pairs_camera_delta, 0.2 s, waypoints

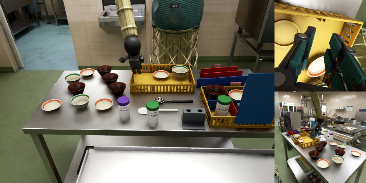R 0 -133 1244, 11 43 90, 9 -90 43, 27. Base. Camera 697, -4 -83 -56

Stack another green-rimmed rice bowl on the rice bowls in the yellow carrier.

position x=-51 y=-3 z=-6 rotation rx=-0.6 ry=+1.1 rz=+1.3 grip=+1 | base forward=+0 left=+0 turn_left=+0.0
